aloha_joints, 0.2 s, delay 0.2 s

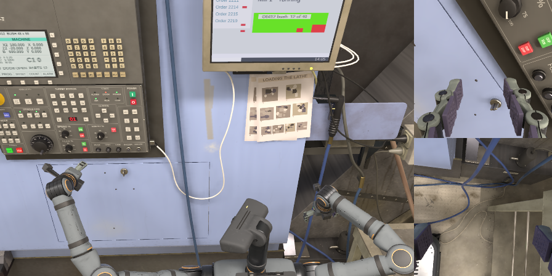R joints 30 123 133 111 -78 -148, 381 -336 961, 41 -15 -90, 5 -98 18, 106. L joints 45 108 68 115 -77 -144, 404 634 1213, 92 -1 -39, 33 -54 78, 48. Torso joints 456. Camera -782 208 2133, 84 -4 -55, -4 -100 1
[0.785, 1.887, 1.192, 2.010, -1.336, -2.510, 0.45, 0.521, 2.139, 2.329, 1.943, -1.361, -2.577, 1.00, 0.456]

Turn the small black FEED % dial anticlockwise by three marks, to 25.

[0.665, 1.878, 1.019, 2.299, -1.106, -2.572, 0.45, 0.521, 2.138, 2.329, 1.942, -1.361, -2.576, 1.00, 0.456]
